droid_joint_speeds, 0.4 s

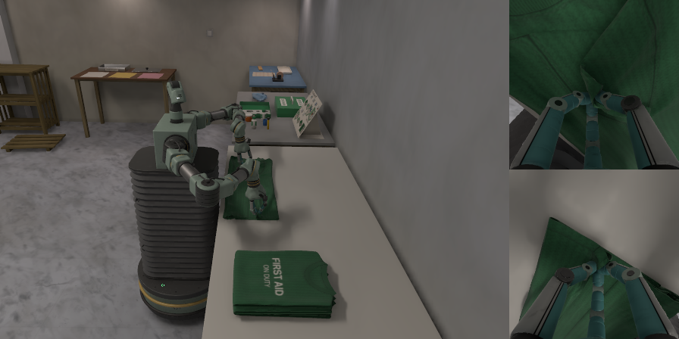R joints 81 63 -83 122 110 -103 -89, 446 -307 28, 17 0 -98, -98 0 -17, 3, tips 0 -3 147, 6 11 146, -6 12 146. L joints 87 51 -91 141 111 -108 -55, 370 201 34, 17 0 -98, 98 0 17, 2, tips 0 9 146, 6 -7 145, -5 -7 145. Torso joints 260. Base. Camera 393 -1780 983, 2 90 -44, 100 -1 2

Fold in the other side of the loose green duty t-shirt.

[0.00, 0.00, 0.00, 0.00, 0.00, 0.00, 0.00, 1.00, 0.000, 0.000, 0.000, 0.000, 0.000, 0.000, 0.000, 0.000, 0.000, 0.00, 0.00, 0.00, 0.00, 0.00, 0.00, 0.00, 0.83, 0.000, 0.087, 0.021, 0.026, -0.014, 0.009, -0.026, -0.015, 0.010, 0.000, 0.000, 0.000, 0.000]
